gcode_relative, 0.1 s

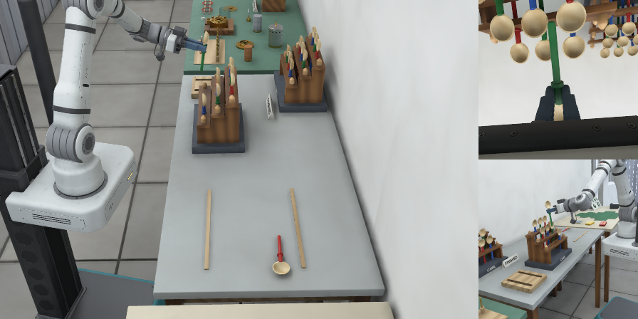R 323 511 1175, 97 10 -24, -10 99 0, 11. Base. Camera 811 -1126 1969, -17 78 -60, 98 21 0

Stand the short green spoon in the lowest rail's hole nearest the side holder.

G91 G1 X-2.8 Y5.5 Z-18.1 A0.6 B-2.7 C2.4 S0.0
